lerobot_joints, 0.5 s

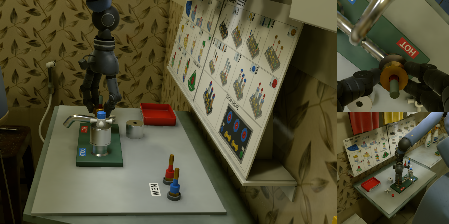R joints 130 13 -110 128 -58 25 61, 503 66 97, -1 -1 -100, -82 58 0, 30, tips 0 -27 176, 15 25 178, -15 26 178. Torso joints 505. Camera 816 -1072 510, -9 94 -33, 99 13 10
{"j1.pos": 130.1, "j2.pos": 13.0, "j3.pos": -109.8, "j4.pos": 128.3, "j5.pos": -58.2, "j6.pos": 25.0, "j7.pos": 60.6, "grip.pos": 20, "thumb_x.pos": 0.0, "thumb_y.pos": -27.1, "thumb_z.pos": 175.8, "index_x.pos": 15.2, "index_y.pos": 25.5, "index_z.pos": 177.5, "middle_x.pos": -15.2, "middle_y.pos": 25.6, "middle_z.pos": 177.9, "t1.pos": 505.2}

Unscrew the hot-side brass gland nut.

{"j1.pos": 132.6, "j2.pos": 12.0, "j3.pos": -112.7, "j4.pos": 128.2, "j5.pos": -54.2, "j6.pos": 25.5, "j7.pos": 5.1, "grip.pos": 10, "thumb_x.pos": 0.0, "thumb_y.pos": -4.7, "thumb_z.pos": 167.2, "index_x.pos": 15.2, "index_y.pos": 7.9, "index_z.pos": 171.6, "middle_x.pos": -15.2, "middle_y.pos": 7.0, "middle_z.pos": 171.6, "t1.pos": 506.1}
